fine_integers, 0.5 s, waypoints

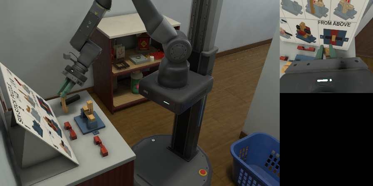R 509 -262 114, 76 -3 -65, -5 -100 0, 18. Camera 960 600 738, -62 -56 -55, -68 73 3
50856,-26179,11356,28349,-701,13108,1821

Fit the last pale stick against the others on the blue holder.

52143,-17414,12988,27527,-3086,12730,20
